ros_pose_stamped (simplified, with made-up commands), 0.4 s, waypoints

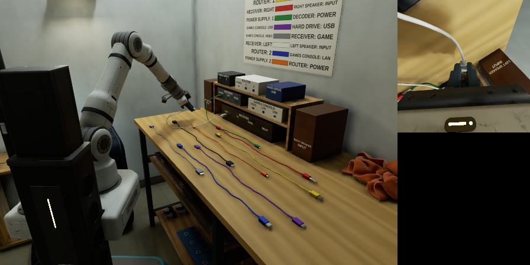R 720 -288 68, 48 -46 -74, 88 24 41, 13. Base. Camera -763 -423 491, 93 6 -36, 5 -100 -3
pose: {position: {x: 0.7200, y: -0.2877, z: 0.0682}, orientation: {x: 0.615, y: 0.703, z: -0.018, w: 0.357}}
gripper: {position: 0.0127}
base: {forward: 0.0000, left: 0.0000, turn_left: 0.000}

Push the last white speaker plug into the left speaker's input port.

pose: {position: {x: 0.8189, y: -0.2868, z: 0.0611}, orientation: {x: 0.538, y: 0.754, z: 0.049, w: 0.374}}
gripper: {position: 0.0000}
